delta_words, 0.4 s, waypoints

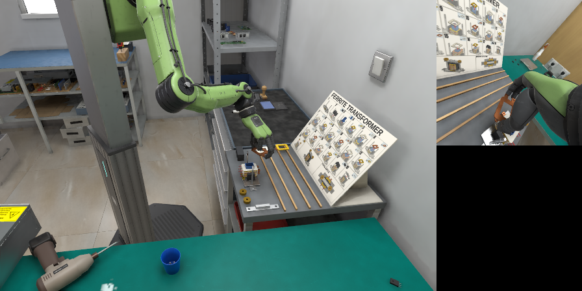R 154 557 827, 5 100 -1, 58 -4 -81, 60, tips 15 6 124, 24 81 126, 6 81 125, -10 38 62. Base. Camera 1519, 0 54 84, 100 1 0

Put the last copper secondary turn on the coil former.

R up 1 away 2 tipaway 0 close 15t501512500i500494500m500495499r500500500 B500500446
